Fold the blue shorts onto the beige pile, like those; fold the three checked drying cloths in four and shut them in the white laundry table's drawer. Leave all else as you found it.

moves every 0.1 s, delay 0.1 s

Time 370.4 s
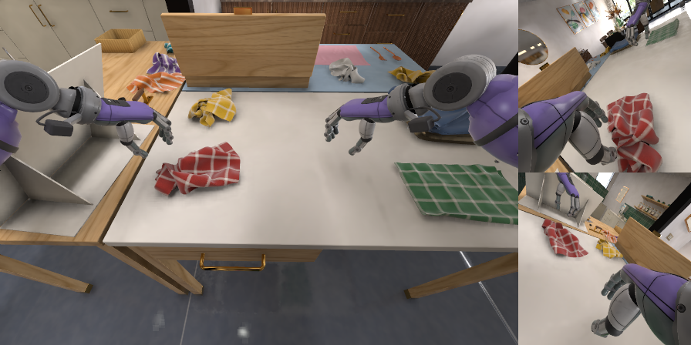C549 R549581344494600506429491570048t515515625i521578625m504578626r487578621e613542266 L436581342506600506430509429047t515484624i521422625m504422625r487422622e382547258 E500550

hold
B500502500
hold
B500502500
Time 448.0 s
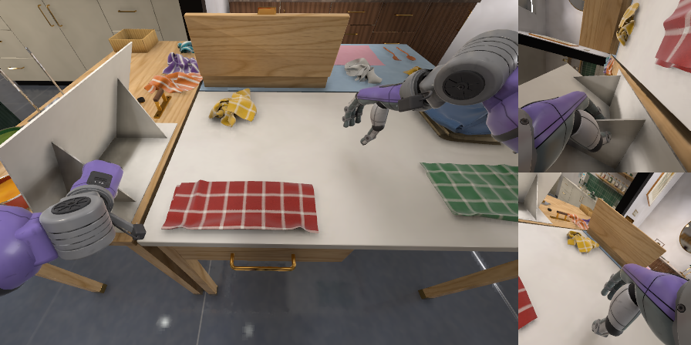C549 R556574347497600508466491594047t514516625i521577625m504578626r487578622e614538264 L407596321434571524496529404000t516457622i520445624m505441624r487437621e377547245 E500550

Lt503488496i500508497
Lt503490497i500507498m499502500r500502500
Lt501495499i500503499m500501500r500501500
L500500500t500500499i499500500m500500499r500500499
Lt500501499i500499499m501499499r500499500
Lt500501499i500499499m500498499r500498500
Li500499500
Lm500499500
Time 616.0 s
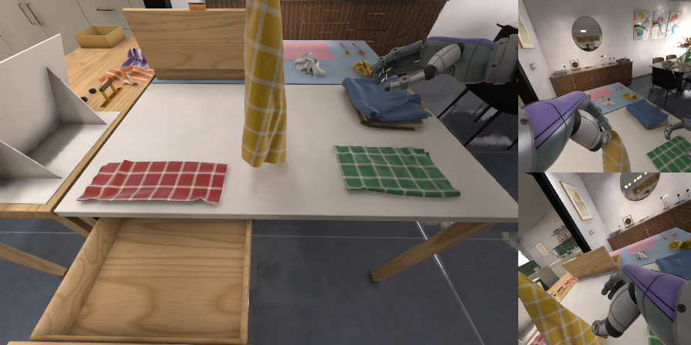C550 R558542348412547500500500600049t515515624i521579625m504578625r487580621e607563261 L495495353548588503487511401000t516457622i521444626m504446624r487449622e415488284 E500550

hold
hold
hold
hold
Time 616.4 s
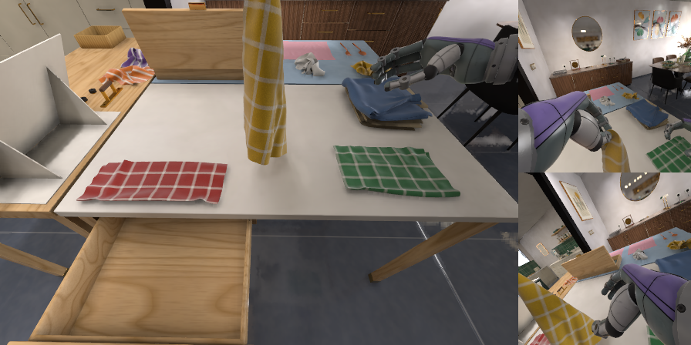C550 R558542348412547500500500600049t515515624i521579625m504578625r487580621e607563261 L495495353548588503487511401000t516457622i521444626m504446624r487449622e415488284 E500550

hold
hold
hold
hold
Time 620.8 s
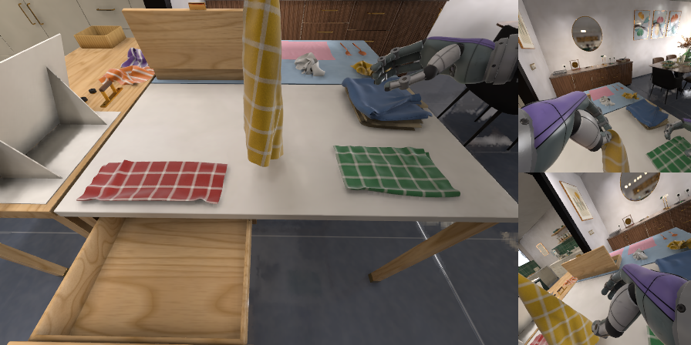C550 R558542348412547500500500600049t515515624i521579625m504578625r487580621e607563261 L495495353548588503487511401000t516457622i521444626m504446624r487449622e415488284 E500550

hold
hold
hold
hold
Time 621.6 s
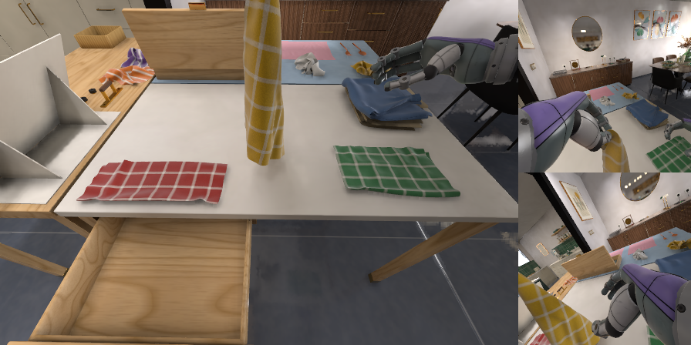C550 R558542348412547500500500600049t515515624i521579625m504578625r487580621e607563261 L495495353548588503487511401000t516457622i521444626m504446624r487449622e415488284 E500550

hold
hold
hold
hold
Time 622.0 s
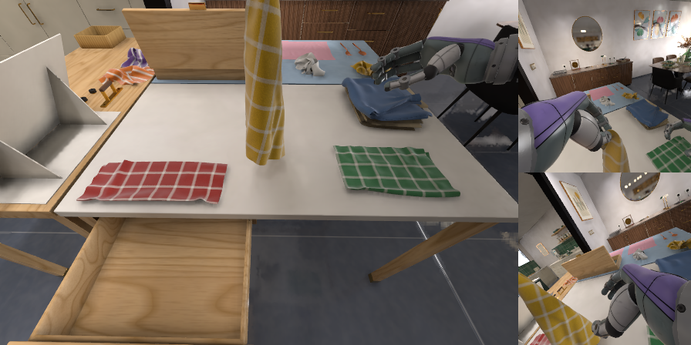C550 R558542348412547500500500600049t515515624i521579625m504578625r487580621e607563261 L495495353548588503487511401000t516457622i521444626m504446624r487449622e415488284 E500550

hold
hold
hold
hold
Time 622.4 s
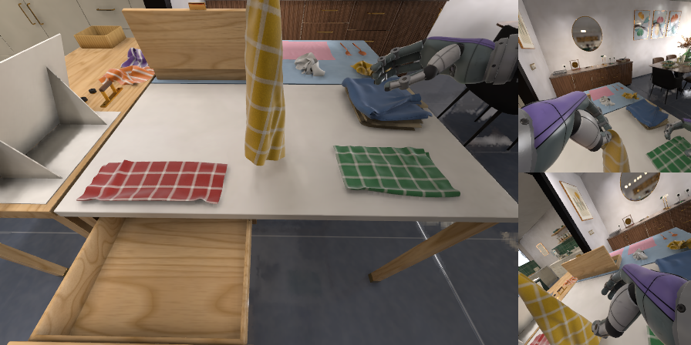C550 R558542348412547500500500600049t515515624i521579625m504578625r487580621e607563261 L495495353548588503487511401000t516457622i521444626m504446624r487449622e415488284 E500550

hold
hold
hold
hold
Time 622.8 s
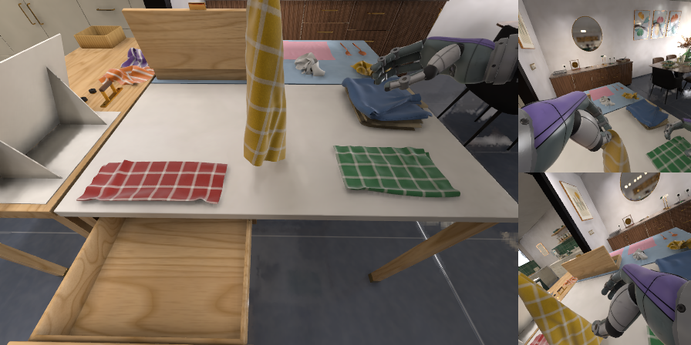C550 R558542348412547500500500600049t515515624i521579625m504578625r487580621e607563261 L495495353548588503487511401000t516457622i521444626m504446624r487449622e415488284 E500550

hold
hold
hold
hold
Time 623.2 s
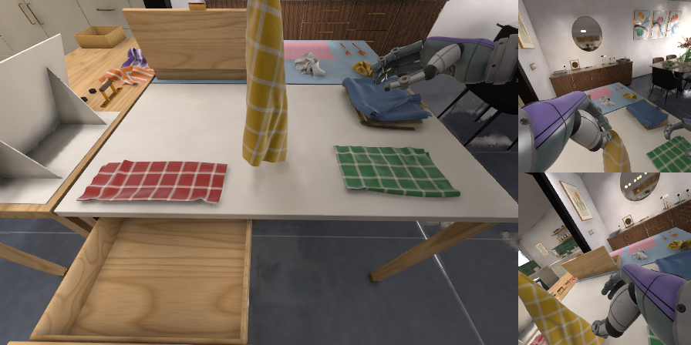C550 R558542348412547500500500600049t515515624i521579625m504578625r487580621e607563261 L495495353548588503487511401000t516457622i521444626m504446624r487449622e415488284 E500550

hold
hold
hold
hold
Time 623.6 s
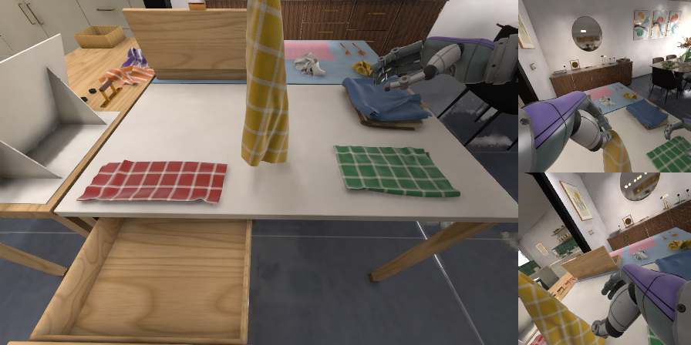C550 R558542348412547500500500600049t515515624i521579625m504578625r487580621e607563261 L495495353548588503487511401000t516457622i521444626m504446624r487449622e415488284 E500550

R500501500 L500500500500501501500
R499502499 L500500500500503501500
R499502498500501501500 L501500499500505501500
R498502498500502501500 L501500499500506500500
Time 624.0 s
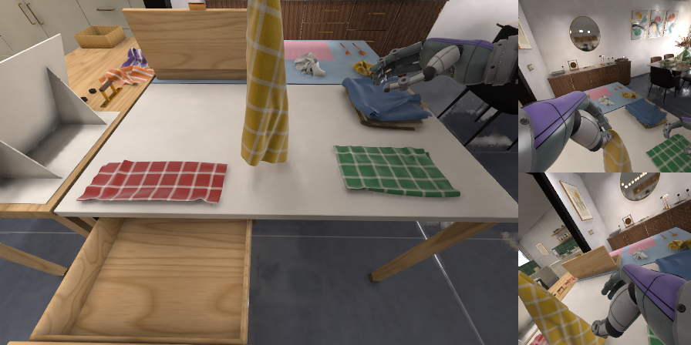C550 R558543347412547500500500600049t515515624i521579625m504578625r487580621e607563261 L495495352547588502484511402000t516457622i521444626m504446624r487449622e416488284 E500550

R498503497500502501500 L501500499500508500500
R498504496500502501500 L500500498500509501500
R498504496500503501500 L501500498500510501500
R497504496500503501500 L501500498500510501500
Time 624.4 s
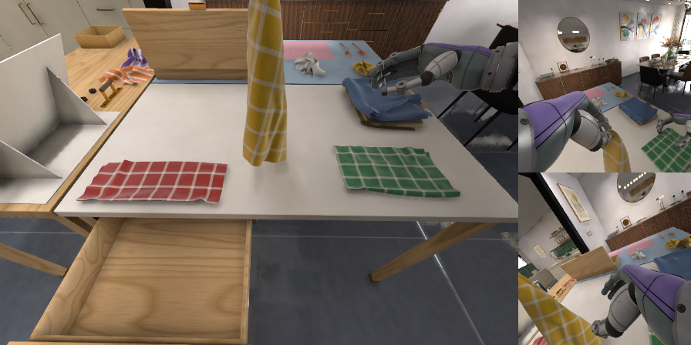C550 R557544346411545503504500600049t515515624i521579625m504578625r487580621e608564258 L496495351546589496473510404000t516457622i521444626m504446624r487449622e416490286 E500550

R497505496500502502500 L502500499500509501500
R497504497500502502500 L502500499501509501500
R497504496500503501500 L502500498501510501500
R497504496500503501500 L501500498500510501500
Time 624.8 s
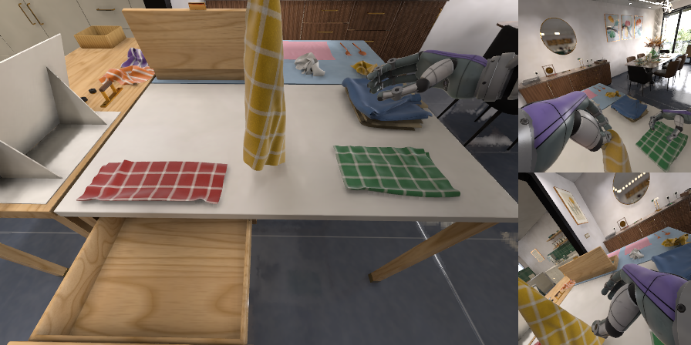C550 R556545345410543507507500600049t515515624i521579625m504578625r487580621e608566255 L496495351544589491459511409000t516457622i521444626m504446624r487449622e418492288 E500550

R498505496500502501500 L501500498500509501500
R498504497500502502500 L501500498500509500500
R497504497500503502500 L501500498501510501500
R497505496500503501500 L501500498501510501500
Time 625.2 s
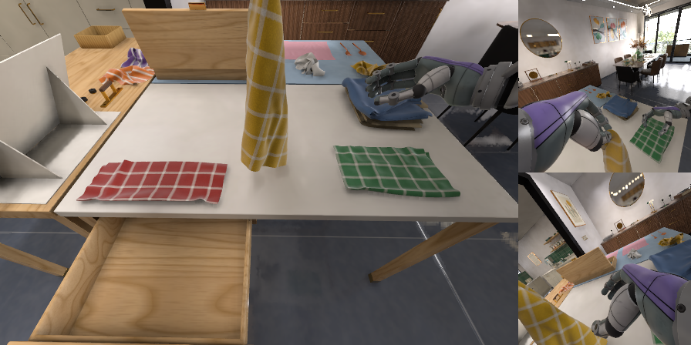C550 R555547343410542510511500599049t515515624i521579625m504578625r487580621e608568252 L497496350542590485448510416000t516457622i521444626m504446624r487449622e420494290 E500550

R497504496500503501500 L502500498500509501500
R498504496500503501500 L502500498500509501500
R498504496501502502500 L501500499501510501500
R497504496500502502500t500501500r501498500 L501500499501510500500
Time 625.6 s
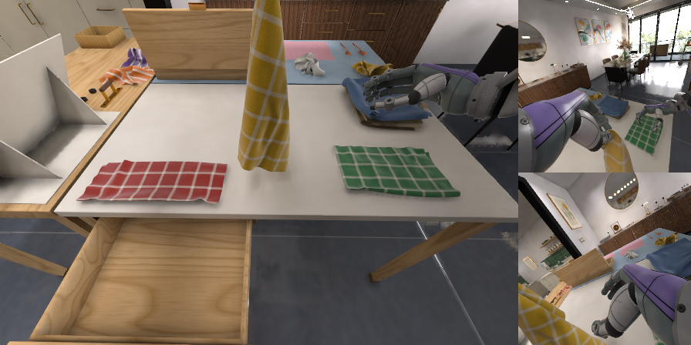C550 R554549342410540514516500599049t515515624i521579625m504578625r487580621e609570249 L497496349538591481436510424000t516457622i521444626m504446624r487449622e423495292 E500550

R497505497500503501500t501505500i500498500m501499500 L502500498500509500500e508499502
R497504497500503501500t500502500 L501500498500509501500
R497504496500502501500t501504500i500498500m500499500r500499500 L502500498501510501500
R498504496500502502500t500499500 L502500498501510501500
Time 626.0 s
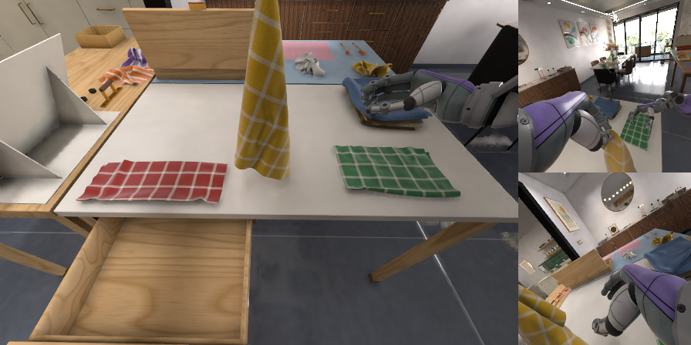C549 R552550341409538518519500598045t515518624i521577625m504578625r488578621e608571246 L498495348534591477426510433000t516457622i521444626m504446624r487449622e427495293 E500550

R497505496501503501500 L502501498501509501500
R497504496501503501500 L501500498501509501500
R497503496500502501500i500501500 L501500498501509501500
R498504496500502502500 L502500498501510500500
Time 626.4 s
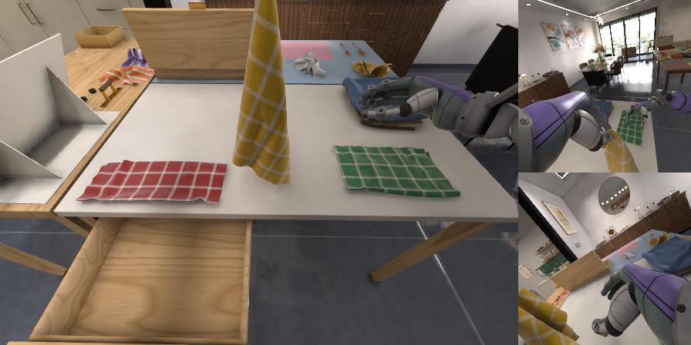C549 R551552339409537522523499597045t515517624i521577625m504577625r488578621e608573243 L498496347530592474418510444000t516457622i521444626m504446624r487449622e431495295 E500550

R498505496500503502500 L502500498501510500500
R497505497500503501500 L501500498501509501500
R497504497500503501500 L501499498501509501500
R497504496501502501500 L502500498501509501500
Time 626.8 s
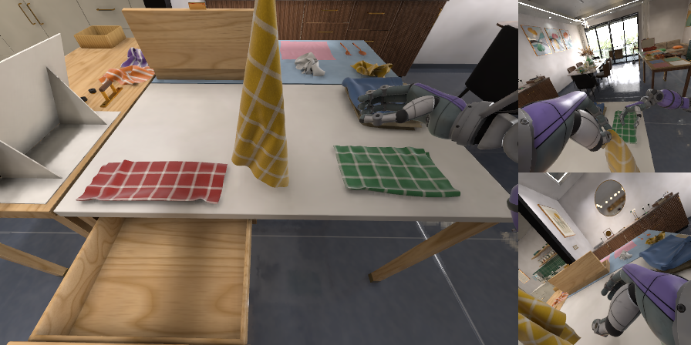C550 R550554338410535525527500596046t515517624i521577625m504577625r488578621e607575240 L498496346525592471411511456000t516457622i521444626m504446624r487449622e437495296 E500550

R498504496501502501500 L502500498501510501500
R497504496500503501500 L502500497501510501500
R497504496500503502500 L502500498501510501500
R497504496500503502500t500501500i500498500m500498500r500499500 L501500498501509500500
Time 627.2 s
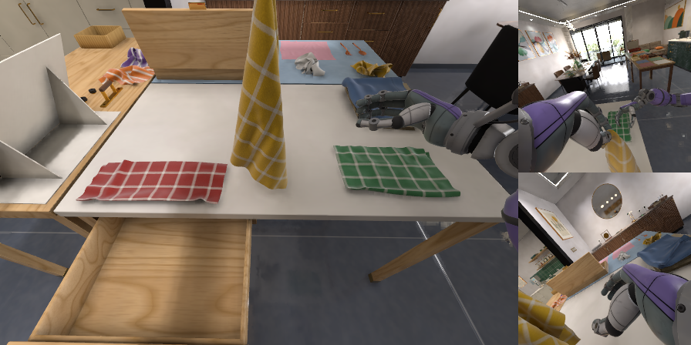C550 R549555336410533529531500595046t515517624i521577625m504577625r488578621e606578237 L499496345520593470406510469000t516457622i522444626m504446624r487449622e445493296 E500550

R498504497501502501500t500504500m500499500 L502500497500506500500
R498503498501502501500t500501500m500499500 L500500497500504501500e525494495
R498503498t500504500i500498500m500499500 L500501498500503501500e523495494
R499502498t500499500i500500501 L501501497501503500500e516496496
